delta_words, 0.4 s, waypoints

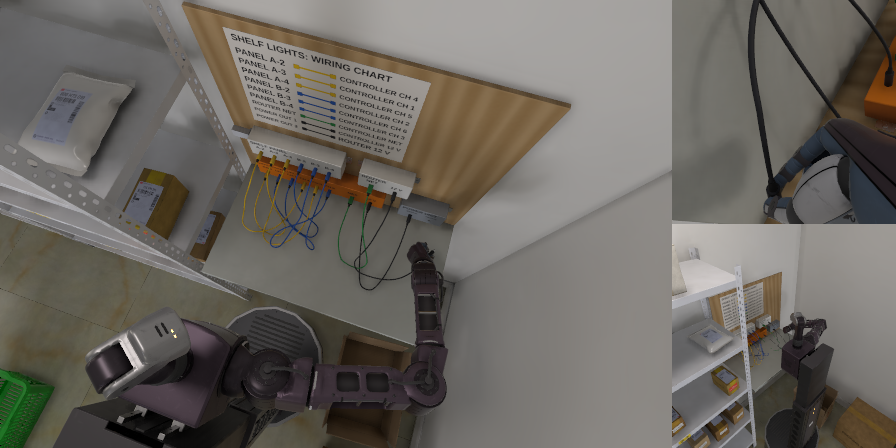R 291 1058 265, 69 66 29, -63 36 68, 2, tips 11 28 104, 13 48 106, 6 37 57, -8 35 50, -18 34 46. Base. Camera 1977, 1 94 33, 100 -1 0

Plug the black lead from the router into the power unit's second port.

R left 15 up 26 away 28 tipnear 3 ccw 19 tipright 3 close 2t501506498i501494499m500500500r500500500l500500500
